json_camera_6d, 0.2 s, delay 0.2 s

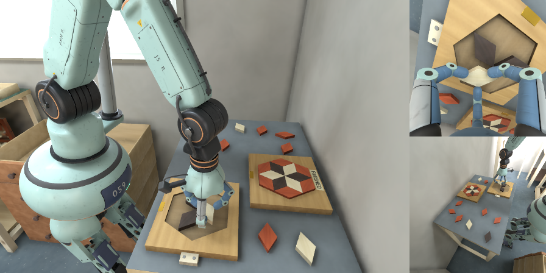R 2 184 579, 2 84 54, 15 -53 83, 40, tips 0 -27 132, 24 13 132, -25 14 133. Base. Camera 509, -2 -85 -53
{"arm": {"position": [0.002, 0.184, 0.579], "rotation": [-0.988, -0.066, 0.137, 0.151, -0.533, 0.833], "gripper": 0.040, "thumb": [0.000, -0.027, 0.132], "index": [0.024, 0.013, 0.132], "middle": [-0.025, 0.014, 0.133]}, "base": [0.000, 0.000, 0.000]}

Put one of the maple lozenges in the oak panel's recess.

{"arm": {"position": [-0.001, 0.191, 0.572], "rotation": [-0.989, -0.058, 0.134, 0.144, -0.523, 0.840], "gripper": 0.025, "thumb": [0.000, -0.026, 0.132], "index": [0.022, 0.012, 0.131], "middle": [-0.021, 0.012, 0.132]}, "base": [0.000, 0.000, -0.001]}
